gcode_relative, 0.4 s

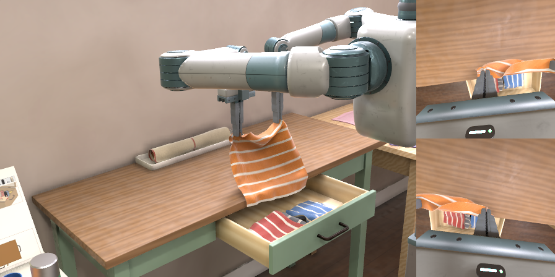R 581 -89 1059, -2 0 -100, -1 -100 0, 2. L 583 108 1059, -1 0 -100, -1 -100 0, 3. Base. Camera -589 1182 1622, 73 -59 -34, -64 -77 -4

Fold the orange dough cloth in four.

T1 G91 G1 X42.3 Y-0.1 Z-41.5 A0.0 B0.0 C0.0 S1.3
T2 G91 G1 X43.1 Y-0.1 Z-40.2 A0.0 B0.0 C0.0 S1.7
